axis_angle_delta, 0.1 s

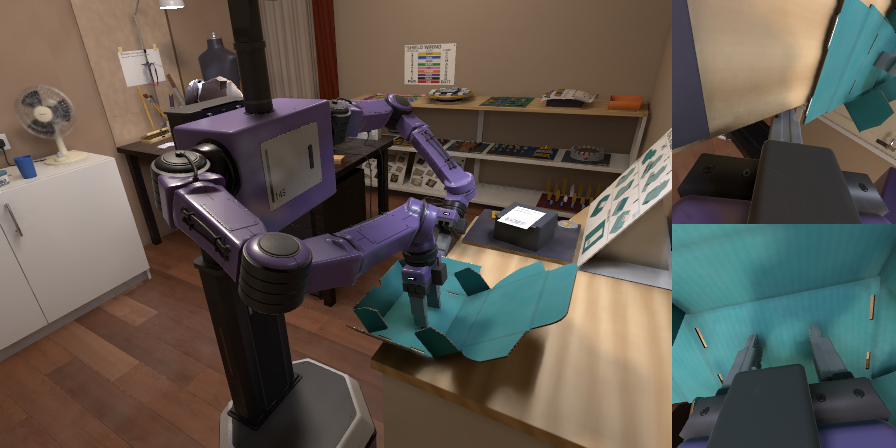R 447 -8 17, 14 0 -99, -3 -100 0, 59. L 382 254 -9, -2 -71 -71, -3 -71 71, 0. Base. Camera 678 -673 573, -50 75 -44, 85 53 -7

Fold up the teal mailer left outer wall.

right position: -0.1 -0.1 -0.6; rotation: -0.31 0.95 -0.01 0.2
left position: 0.0 -1.4 0.1; rotation: 0.78 0.07 0.63 0.2; gripper: 0.0
base: 0.0 0.0 0.0
